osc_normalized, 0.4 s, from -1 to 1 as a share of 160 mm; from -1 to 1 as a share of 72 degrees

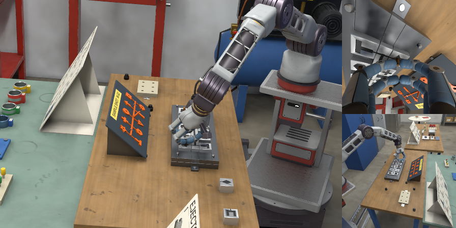R 942 -244 58, -21 -39 -90, 81 -59 6, 4, tips 18 -12 131, 18 9 130, -18 8 130, -18 -8 130. Base. Camera 2455 261 967, -83 -30 -46, -38 92 8

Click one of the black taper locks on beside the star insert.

[0.000, 0.000, 0.139, 0.000, 0.000, 0.000, 0.60, 0.000, -0.052, 0.004, 0.000, 0.055, 0.000, 0.000, 0.062, 0.004, 0.000, -0.059, 0.006, 0.000, 0.000, 0.000]
